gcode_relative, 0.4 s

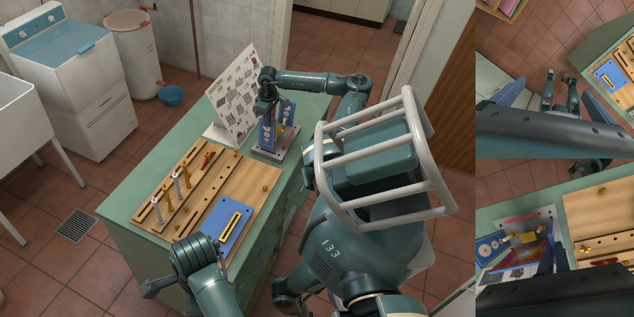R 168 -605 192, -5 3 -100, 53 85 0, 7. L 391 145 400, 0 0 -100, 0 -100 0, 110. Base. Camera 331 391 1108, -3 -66 -75, -100 5 -1

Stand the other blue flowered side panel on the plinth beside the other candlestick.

T1 G91 G1 X-4.6 Y-0.4 Z-10.1 A0.0 B-0.2 C0.8 S0.0
